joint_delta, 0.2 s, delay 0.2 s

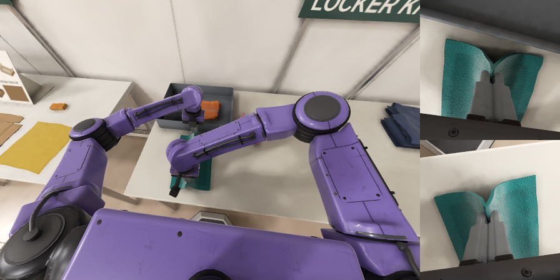R joints 103 -5 70 105 -63 -75 125, 293 121 913, 0 5 -100, -6 100 5, 4. L joints 73 34 99 90 -69 -113 -85, 536 137 914, 1 5 -100, 6 -100 -5, 4. Torso joints 782. Base. Head 7 57. Camera 120 8 1485, 54 7 -84, 12 -99 0

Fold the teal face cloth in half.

R547456584452572476530496 L591561483562628378549496 B500500500 E500500
